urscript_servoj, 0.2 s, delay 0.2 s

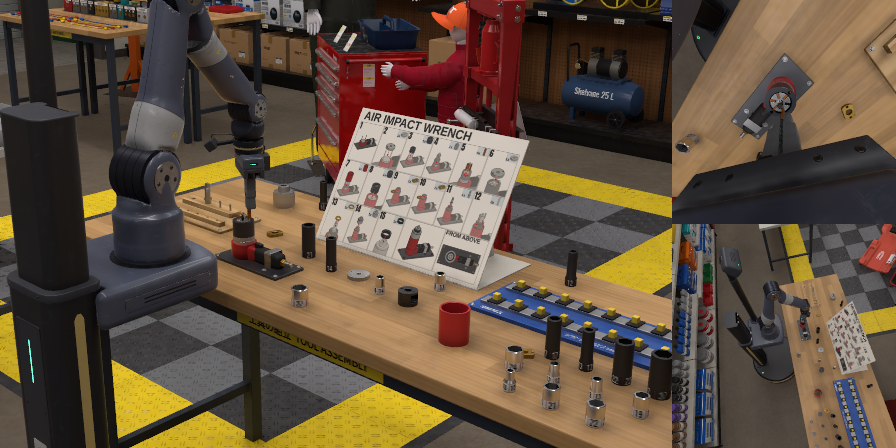R joints -8 22 115 0 42 -141, 373 42 136, 0 0 -100, 52 85 0, 2. Torso joints 575. Base. Camera -1069 -1582 833, 69 65 -33, 69 -73 0
servoj([-0.1342, 0.3918, 2.0117, -0.0033, 0.7370, -2.4567])
rq_move(250)
set_torso([0.575])
set_base([0.000, 0.000, 0.0000])

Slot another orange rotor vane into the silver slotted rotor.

servoj([-0.1354, 0.4212, 2.0196, -0.0035, 0.7000, -2.4595])
rq_move(254)
